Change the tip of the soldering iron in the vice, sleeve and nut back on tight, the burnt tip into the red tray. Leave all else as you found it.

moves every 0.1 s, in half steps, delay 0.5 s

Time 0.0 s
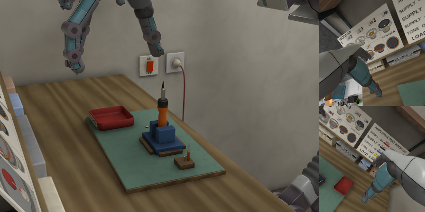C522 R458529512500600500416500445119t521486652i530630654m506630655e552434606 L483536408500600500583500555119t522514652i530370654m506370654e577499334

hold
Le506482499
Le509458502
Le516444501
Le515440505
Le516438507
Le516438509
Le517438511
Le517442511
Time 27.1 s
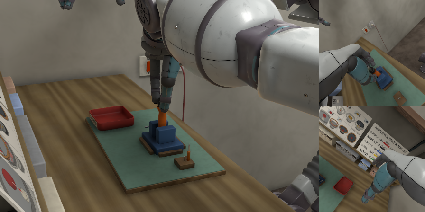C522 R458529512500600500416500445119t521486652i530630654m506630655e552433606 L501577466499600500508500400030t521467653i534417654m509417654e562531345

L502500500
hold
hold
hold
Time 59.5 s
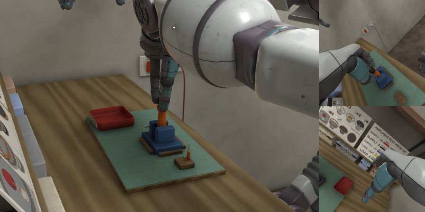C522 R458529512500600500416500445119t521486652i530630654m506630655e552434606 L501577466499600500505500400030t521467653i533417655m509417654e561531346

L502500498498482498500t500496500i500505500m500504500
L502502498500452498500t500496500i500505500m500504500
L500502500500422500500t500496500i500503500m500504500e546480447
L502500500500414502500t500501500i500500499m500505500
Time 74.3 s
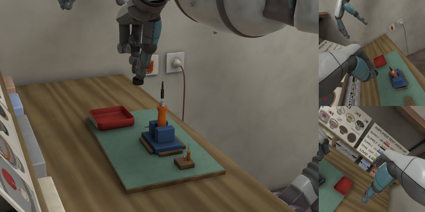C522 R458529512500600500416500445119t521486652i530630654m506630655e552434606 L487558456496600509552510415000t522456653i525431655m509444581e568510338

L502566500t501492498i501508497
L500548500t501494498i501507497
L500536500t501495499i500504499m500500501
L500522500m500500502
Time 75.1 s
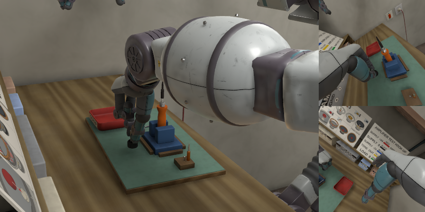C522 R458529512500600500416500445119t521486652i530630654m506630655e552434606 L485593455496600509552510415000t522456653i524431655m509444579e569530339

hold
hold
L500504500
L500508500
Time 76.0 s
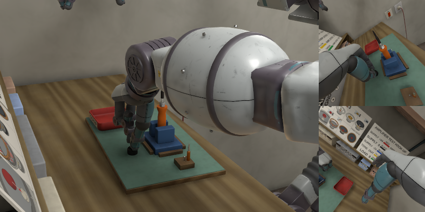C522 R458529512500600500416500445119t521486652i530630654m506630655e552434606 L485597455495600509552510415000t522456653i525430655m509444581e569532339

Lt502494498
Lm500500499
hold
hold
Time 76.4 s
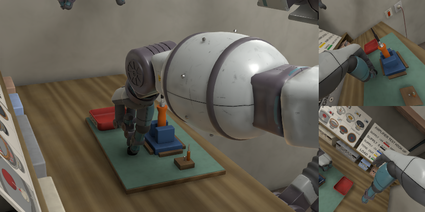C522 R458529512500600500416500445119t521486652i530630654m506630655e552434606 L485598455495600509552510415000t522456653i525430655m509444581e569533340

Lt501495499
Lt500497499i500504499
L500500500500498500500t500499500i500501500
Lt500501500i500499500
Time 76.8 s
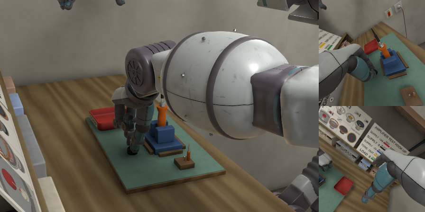C522 R458529512500600500416500445119t521486652i530630654m506630655e552434606 L485598455495600509552510415000t522456653i525430655m509444581e569533340

hold
Lt500501500i500499500
Li500499500
L500496500t501504500i500496500
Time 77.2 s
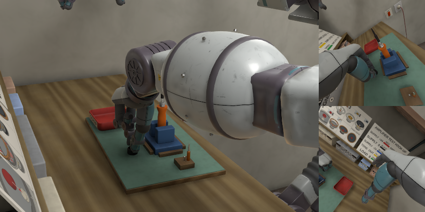C522 R458529512500600500416500445119t521486652i530630654m506630655e552434606 L485598455495600509552510415000t522456653i524430655m509444581e569533340

L500490500t500509500i499491499m500500502
L500478500t500511500i499490499m500499505
L500462500t500506500m500501508
L500444500t499501500i499497500m500500505
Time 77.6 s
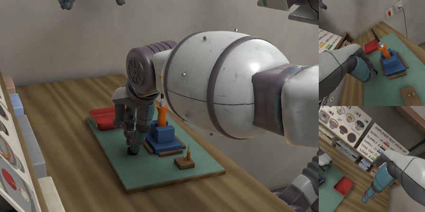C522 R458529512500600500416500445119t521486652i530630654m506630655e552434606 L485598455495600508552510415000t522457653i524428656m509444581e569533340

L500424500m500500503e499454494
L500410500m500500503e499446494
L500406500500502500500m500500503e499446496
L502408502e501448496
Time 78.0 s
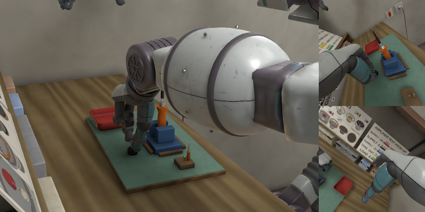C522 R458529512500600500416500445119t521486652i530630654m506630655e552434606 L485596455495600509553510415012t522465653i524421655m509444583e569532339

L507408505m500500502
L519416514
L543438530
L562468542m500501501e502466500
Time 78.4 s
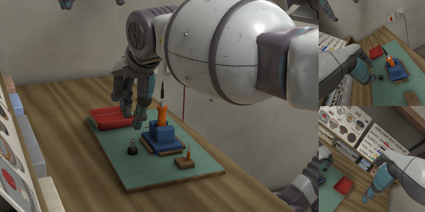C522 R458529512500600500416500445119t521486652i530630654m506630655e552434606 L485580455495600508553510416015t521466653i523417655m509445589e569523338

L567504545e500484500
L555530539e498504500
L531552522500502500500e498524500
L509558506e498530500
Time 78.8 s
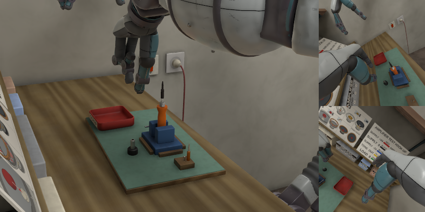C522 R458529512500600500416500445119t521486652i530630654m506630655e552433606 L487561456495599509552510415015t521466653i523417655m509445592e569513338

L502550500
L500532500
L500518500
L500510502
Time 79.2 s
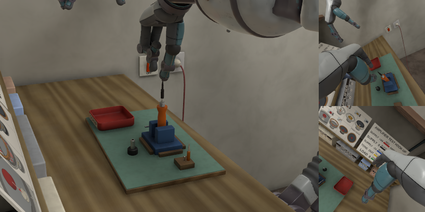C522 R458529512500600499416499445119t521486652i530630654m506630655e552434606 L500560466495600508552510415014t521466653i523418655m509446593e569509338

L500504500
hold
hold
hold
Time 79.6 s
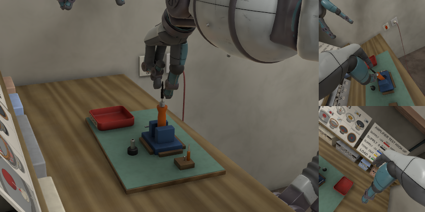C522 R458529512500600500416500445119t521486652i530630654m506630655e552434606 L501569466495600508551510415014t521466653i523418655m509446593e568515338

hold
hold
Lt500497500i500503500
Lt500498500i500502500
Lt501494499i501505499m500500498
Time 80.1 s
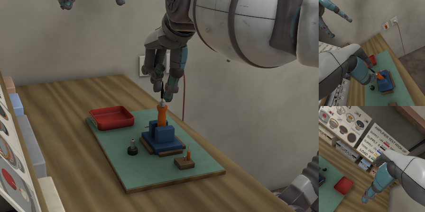C522 R458529512500600500416500445119t521486652i530630654m506630655e552434606 L501571466495600508551510415014t521466653i523418655m509446593e568516338

Lt500498500i500502500m499500500
Lt500499500i500502500
Lt500496499i500505499m500500498
Lt500501500i500499500m500500501
Lt500497499i500503499m500500499
Lt500502501i500498501m500500502
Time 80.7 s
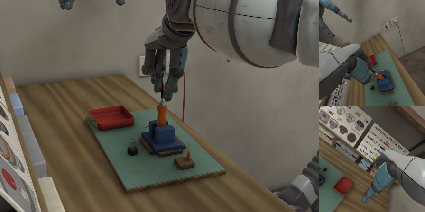C522 R458529512500600500416500445119t521486652i530630654m506630655e552434606 L501571466495600508551510415008t522462653i523421654m509446592e568516338

Lt500498501i500502501
Lt500498501i500502501
Lt500496500i501505500
Lt500495500i501506500
Lt500495500i501505500
Lt500496500i501505500
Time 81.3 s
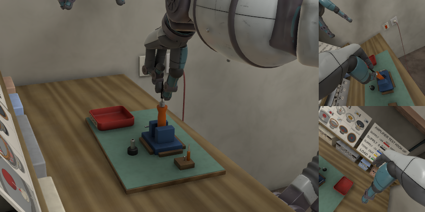C522 R458529512500600500416500445119t521486652i530630654m506630655e552434606 L501571466495600508551510415005t522460652i524424654m508446592e568516338

Lt499495500i500506500
Lt500498499i500503499m500500499
Lt501494498i501507497m500500497
Lt502489496i502511495m500501496
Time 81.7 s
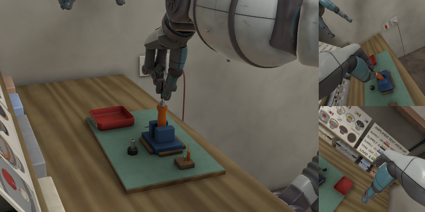C522 R458529512500600500416500445119t521486652i530630654m506630655e552434606 L501571466495600508551510415000t522457653i524428655m508446593e568516338

Lm500500496
L500496500t502488496i502512496m500500496
L500490500m500500496
L500482500m500500496
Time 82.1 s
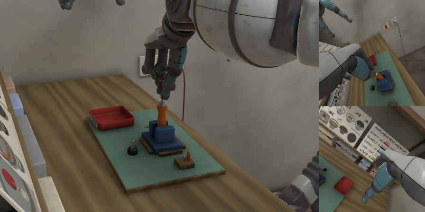C522 R458529512500600500416500445119t521486652i530630654m506630655e552434606 L501571466495600508551510415000t521454654i524431656m508446593e568515338

L500474500m500500496
L500470500
L500472500t502489497m500500496
L500480500e500484500
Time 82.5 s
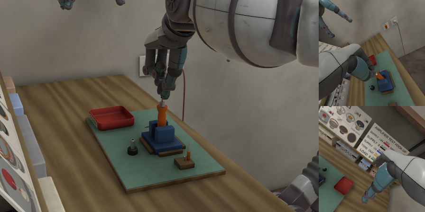C522 R458529512500600500416500445119t521486652i530630654m506630655e552434606 L501571466495600508551510415000t521453653i525432655m508446588e568515338

L500488500e500486500
L500494500m500498498
hold
hold
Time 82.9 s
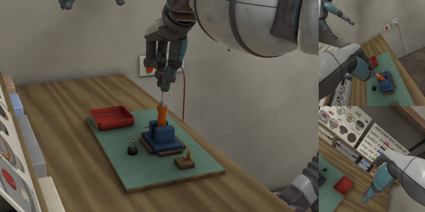C522 R458529512500600500416500445119t521486652i530630654m506630655e552434606 L501566466494600508551510415000t521453653i525432655m509446583e568513338

L500500500
hold
hold
L488500511505502495500
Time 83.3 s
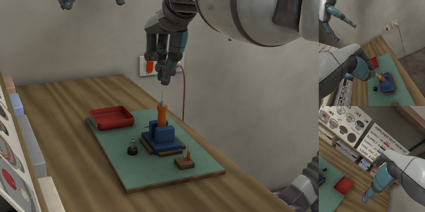C522 R458529512500600500416500445119t521486652i530630654m506630655e552434606 L501563466494600508551510415000t521453653i525432655m509446580e568510338

L476500522508502488500
L460500535507502486500
L453502547507502486500e448514546
L445506557509502486500e440520556
L440510562509500486500e438526562
L438522562509500486500e439536566
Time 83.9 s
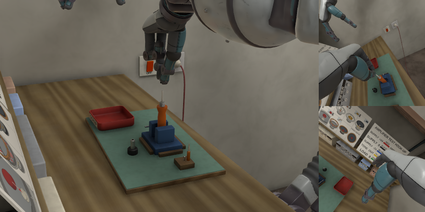C522 R458529512500600500416499445119t521486652i530630654m506630655e552434606 L500563468497599511551511415000t521453653i525432655m509444579e568511339

L439532560508502488500e446540565
L444546555508502488500e454552563
L451556549510500488500e464560559
L457568540510500488500e472566553
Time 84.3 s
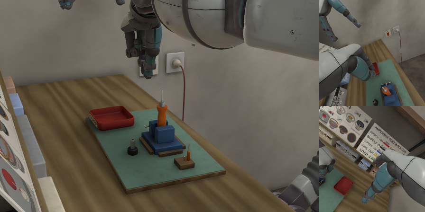C522 R458529512500600500416500445119t521486652i530630654m506630655e552433605 L491563477507598516551510414000t521453653i525432655m509444579e557515348

L462574533508500488500e480568549
L472568524508500488500e486562542
L481552518510502488500e493552532
L488534509510502488500e497542525
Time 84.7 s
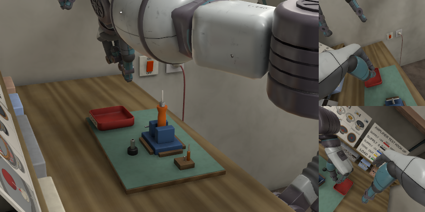C522 R458529512500600500416500445119t521486652i530630654m506630655e552434606 L477571491520595522551510414000t521453653i525432655m509444579e544524362

L493520504508500488500e498532519
L496508501505500493500
hold
hold
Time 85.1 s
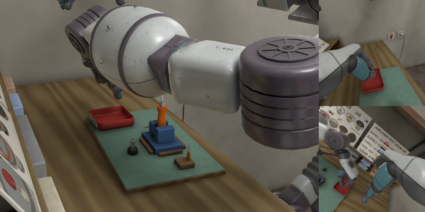C522 R458529512500600500416500445119t521486652i530630654m506630655e552433606 L471584498528592527551510415000t521453653i525432655m509444579e539538374

hold
L500516498
L499530494
L499538494
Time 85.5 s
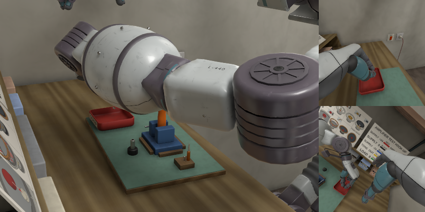C522 R458529512500600500416500445119t521486652i530630654m506630655e552434606 L469589499536587532551511415000t521453653i525432655m509444579e539545378

L497536495
L499528496
L500516498
L500506500
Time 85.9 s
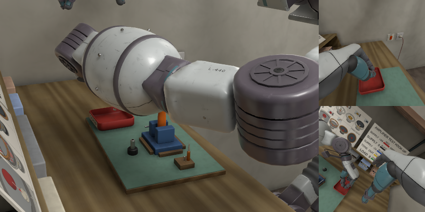C522 R458529512500600500416500445119t521486652i530630654m506630655e552434606 L469591499536588532551511415000t521453653i525432655m509444579e539546378

hold
L500500500
Lt503488496i501511496
Lt502491497i501508497
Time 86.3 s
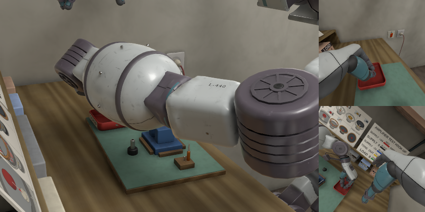C522 R458529512500600500416500445119t521486652i530630654m506630655e552434606 L469598498536587532551511415000t521453653i525432655m509444579e541551378

L500500500500498500500t501497499i501503499
Lt500501500i501500500
Li500499500
Lt500501500
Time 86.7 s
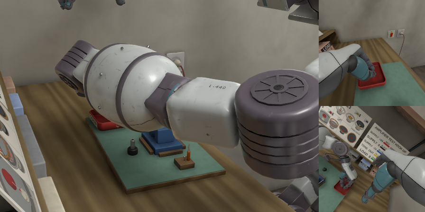C522 R458529512500600500416500445119t521486652i530630654m506630655e552434606 L469598498536587532551511415000t521453653i525432655m509444579e541551379

L500498500t500501500i499499500
L500496500t500501500
L500488500t500505500i499495500m500500501e497484497
L500476500498500500500t500508500i499492500m500502505
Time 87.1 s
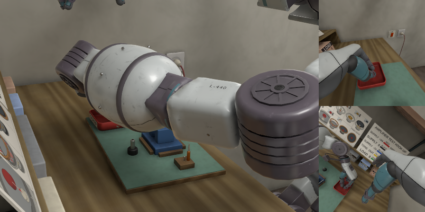C522 R458529512500600500416500445119t521486652i530630654m506630655e552434606 L469598498536587533552511415000t521455653i525431655m509444579e541551378

L500454500497504505500t500510500i499489500m500504507
L504436501494508509500t500506500m500500506
L505414497493512514500m500500504e486436491
L512400491491516516500m500500503e489426486
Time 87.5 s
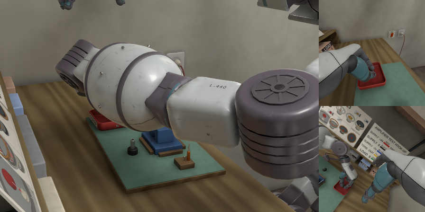C522 R458529512500600500416500445119t521486652i530630654m506630655e552434606 L469598498536587533552511415000t521456653i524429655m509444579e541551378

L526402476492516518500m500500503e502430471
L539412461492516518500m500500503e517442455
L553432442492516518500m500500503e530452440
L563454429494516518500m500500503e544468429
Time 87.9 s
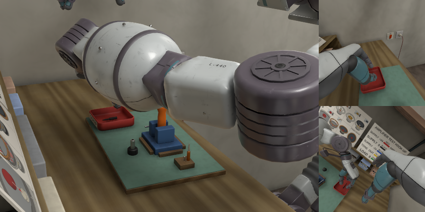C522 R458529512500600500416500445119t521486652i530630654m506630655e552433606 L469587498533590528548510413013t521465653i523418655m509446586e539544377

L567474420496516517500e557486422
L570490417496516517500m500499502e565496421
L572498417496518517500e571504421
L572500417496518517500e576506424
